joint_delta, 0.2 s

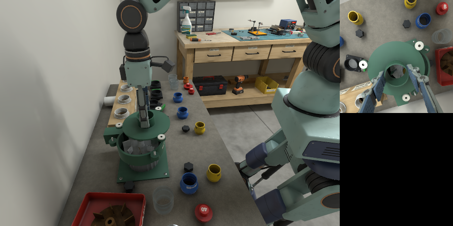R joints -9 32 5 95 -3 54 1, 534 119 179, 0 0 -100, -26 97 0, 56. Torso joints 377. Base. Camera 356 551 505, 18 -80 -57, -98 -21 -2

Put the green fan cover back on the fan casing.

R477527502466499504524491 B500500500
